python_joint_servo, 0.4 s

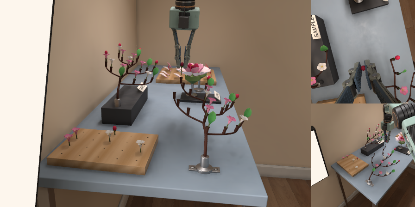R joints 26 49 -27 56 15 72 42, 532 -438 218, 2 -15 -99, -100 -2 -2, 11. Torso joints 403. Base. Camera 472 582 401, 14 -94 -31, -99 -15 1
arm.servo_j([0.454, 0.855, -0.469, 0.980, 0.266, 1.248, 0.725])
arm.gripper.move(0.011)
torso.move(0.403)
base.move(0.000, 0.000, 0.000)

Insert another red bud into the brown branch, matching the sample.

arm.servo_j([0.439, 0.857, -0.465, 1.040, 0.267, 1.189, 0.726])
arm.gripper.move(0.009)
